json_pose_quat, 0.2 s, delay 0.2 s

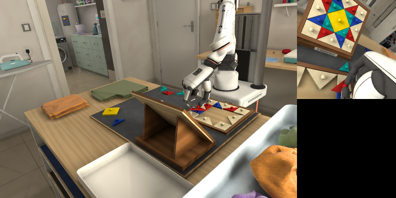R 561 181 56, -1 -1 -100, 94 -35 -1, 0, tips 25 50 154, 26 80 156, 9 63 94, -14 60 84, -31 58 76. Base. Camera 1251 775 510, -53 -75 -40, -79 61 -10
{"arm": {"position": [0.561, 0.181, 0.056], "rotation": [0.000, -0.822, -0.570, 0.005], "gripper": 0.000, "thumb": [0.025, 0.050, 0.154], "index": [0.026, 0.080, 0.156], "middle": [0.009, 0.063, 0.094], "ring": [-0.014, 0.060, 0.084], "little": [-0.031, 0.058, 0.076]}, "base": [0.000, 0.000, 0.000]}

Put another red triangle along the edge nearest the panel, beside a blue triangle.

{"arm": {"position": [0.568, 0.203, 0.048], "rotation": [0.003, -0.777, -0.629, 0.000], "thumb": [0.025, 0.053, 0.153], "index": [0.026, 0.077, 0.155], "middle": [0.009, 0.062, 0.095], "ring": [-0.014, 0.059, 0.084], "little": [-0.030, 0.058, 0.077]}}
